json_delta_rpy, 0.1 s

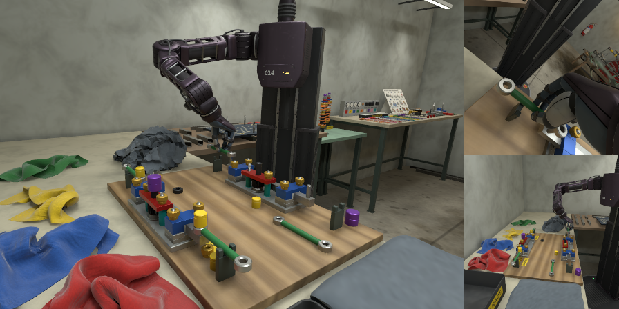R 357 -106 103, 1 -3 -100, -87 49 -2, 7, tips 12 29 104, 20 49 105, 5 49 105, -8 33 49, -18 33 44. Base. Camera 1180 297 319, -89 -39 -25, -41 91 3

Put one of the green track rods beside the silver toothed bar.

{"arm": {"position": {"x": 0.0, "y": -0.2, "z": -1.6}, "grip": 0.00}}
